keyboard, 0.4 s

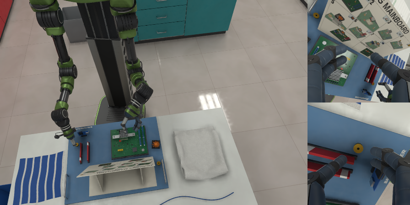R -575 1406 653, -5 100 -2, -50 -1 87, 42, tips 0 -30 145, 12 29 147, -12 29 146. L -162 1168 605, -13 82 -56, -76 -45 -47, 42, tips 0 30 145, 12 -29 147, -12 -29 147. Base. Camera 2247, -2 83 56, 100 3 0

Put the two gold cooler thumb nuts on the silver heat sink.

R> d1 f11 i1 e1 l1 L> d87 f52 s51 i8 q26 j7
